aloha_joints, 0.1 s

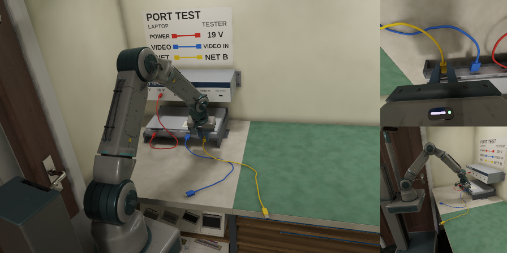R joints -12 38 -14 100 30 27 -37, 652 28 62, 31 8 -95, -23 97 1, 15. Torso joints 536. Camera -370 -529 781, 74 45 -49, 47 -88 -9
[-0.202, 0.663, -0.250, 1.753, 0.523, 0.471, -0.640, 0.14, 0.536]

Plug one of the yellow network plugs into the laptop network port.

[-0.195, 0.684, -0.241, 1.718, 0.529, 0.466, -0.640, 0.00, 0.536]
